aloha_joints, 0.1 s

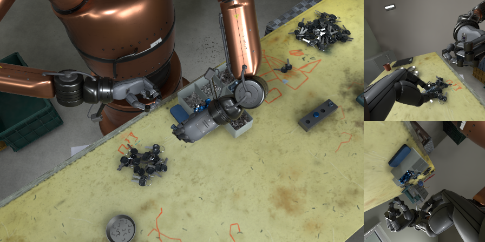R joints 70 84 66 121 140 -10 16, 486 -60 190, 89 45 -12, -46 88 -15, 0, tips 14 32 90, 16 46 91, 5 37 61, -9 34 54. L joints -2 76 -2 55 -139 -66 106, 541 -36 133, -50 -33 -80, -42 90 -11, 0, tips 13 -31 105, 13 -50 106, 6 -37 57, -8 -35 50. Torso joints 147. Camera 918 -171 913, -44 17 -88, 46 89 -6
[-0.030, 1.319, -0.039, 0.962, -2.426, -1.146, 1.846, 0.00, 0.013, -0.031, 0.105, 0.013, -0.050, 0.106, 0.006, -0.037, 0.057, -0.008, -0.035, 0.050, 1.220, 1.471, 1.153, 2.105, 2.437, -0.175, 0.284, 0.00, 0.014, 0.032, 0.090, 0.016, 0.046, 0.091, 0.005, 0.037, 0.061, -0.009, 0.034, 0.054, 0.147]

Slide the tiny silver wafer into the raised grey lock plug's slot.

[-0.030, 1.321, -0.040, 0.960, -2.426, -1.147, 1.847, 0.00, 0.014, -0.035, 0.103, 0.014, -0.045, 0.104, 0.006, -0.037, 0.057, -0.008, -0.035, 0.049, 1.192, 1.483, 1.138, 2.071, 2.426, -0.168, 0.278, 0.00, 0.014, 0.033, 0.090, 0.016, 0.045, 0.091, 0.005, 0.037, 0.061, -0.009, 0.034, 0.055, 0.147]
